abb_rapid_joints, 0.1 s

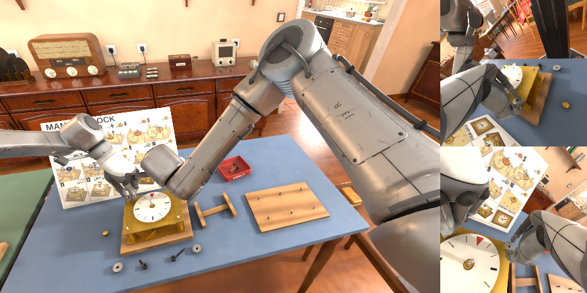R joints 104 29 -122 111 51 -65 136, 641 -17 106, 3 -2 -100, 97 -26 4, 12, tips 15 30 134, 17 68 135, 7 48 68, -11 47 60. L joints 91 39 -122 60 -16 72 56, 641 127 107, -2 -1 -100, 65 76 -2, 12, tips 15 -30 134, 17 -69 135, 7 -48 68, -12 -47 60. Torso joints 726. Base. Camera 141 -23 638, 76 -23 -61, -28 -96 0
T_ROB_R: MoveAbsJ [104.1,29.1,-121.9,111.3,50.6,-64.7,136.3], vmax, fine, tool0;
T_ROB_R: g_MoveTo 12.1;
T_ROB_R: Set_thumb [15.1,29.7,134.0];
T_ROB_R: Set_index [16.6,67.8,135.4];
T_ROB_R: Set_middle [7.3,48.3,67.7];
T_ROB_R: Set_ring [-10.8,46.9,60.3];
T_ROB_L: MoveAbsJ [90.5,38.9,-122.3,59.9,-16.0,71.6,56.0], vmax, fine, tool0;
T_ROB_L: g_MoveTo 12.3;
T_ROB_L: Set_thumb [15.2,-30.1,133.6];
T_ROB_L: Set_index [16.9,-68.9,135.3];
T_ROB_L: Set_middle [7.2,-48.3,68.1];
T_ROB_L: Set_ring [-11.5,-46.9,60.2];
Set_torso [726.0];
Set_base [0.0,0.0,0.0];

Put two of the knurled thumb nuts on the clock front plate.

T_ROB_R: MoveAbsJ [102.4,37.3,-125.6,112.1,30.5,-44.0,118.8], vmax, fine, tool0;
T_ROB_R: g_MoveTo 19.9;
T_ROB_R: Set_thumb [14.5,25.2,134.4];
T_ROB_R: Set_index [15.6,74.8,135.6];
T_ROB_R: Set_middle [7.3,47.2,72.7];
T_ROB_R: Set_ring [-10.8,44.3,66.3];
T_ROB_L: MoveAbsJ [90.9,48.7,-121.4,76.8,-12.0,46.2,75.7], vmax, fine, tool0;
T_ROB_L: g_MoveTo 19.1;
T_ROB_L: Set_thumb [14.7,-26.3,134.0];
T_ROB_L: Set_index [15.9,-74.6,135.3];
T_ROB_L: Set_middle [7.2,-47.3,73.1];
T_ROB_L: Set_ring [-11.0,-44.4,66.2];
Set_base [0.1,0.0,0.0];
